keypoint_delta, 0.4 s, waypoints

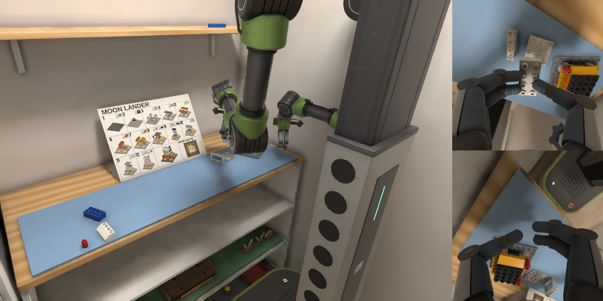R 267 552 1194, 0 100 0, -3 0 -100, 14, tips 0 -16 129, 12 15 130, -12 15 130. L 32 506 1161, 0 100 -1, 49 1 87, 14, tips 0 16 130, 12 -16 131, -12 -16 131. Base. Camera 626, 1 44 90, 100 -3 0

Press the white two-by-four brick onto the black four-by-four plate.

R500500500500501496501501505t500500500i500500499m500501500 L593518600492500492508501516t500493496i500504498m500504498 B500500500
